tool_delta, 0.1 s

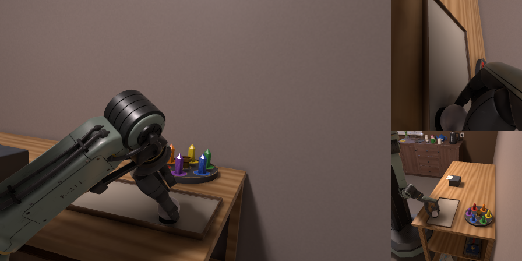R -41 262 568, 49 84 24, -44 0 90, 25, tips 19 26 148, 20 87 150, 8 52 85, -13 48 76. Base. Camera 1098, 1 16 99, 100 -7 0

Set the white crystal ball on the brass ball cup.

R498500495500500500485t502519496i502482496m500500497r500500497 B500500500
